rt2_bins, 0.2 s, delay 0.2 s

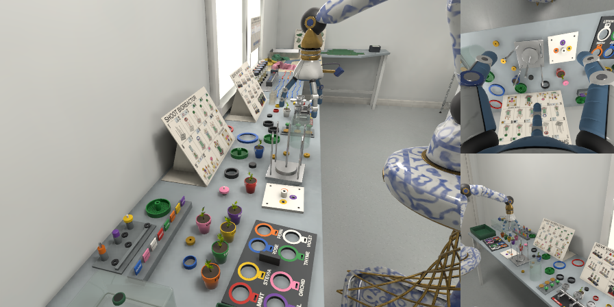R 502 14 301, -1 0 -100, 44 90 0, 138, tips 0 -77 147, 66 38 147, -66 38 147. Base. Camera 328 900 602, 40 -78 -48, -89 -45 -2

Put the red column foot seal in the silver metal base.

0 150 157 116 127 128 113 7 128 128 128 128 128 128 128 128 128 128 128 128
